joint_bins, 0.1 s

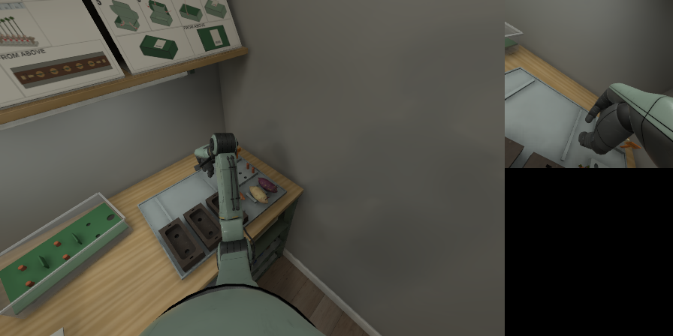R joints 7 32 102 20 -97 -22, 714 10 145, 5 3 -100, 91 40 6, 11, tips 19 35 148, 21 78 150, 8 52 89, -13 48 79. Torso joints 626. Base. Camera 108 -22 748, 68 -19 -71, -27 -96 0

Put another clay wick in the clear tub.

135 131 122 129 130 126 24 128 128 128 128 128 128 128 128 128 128 128 128 128 128 128 128
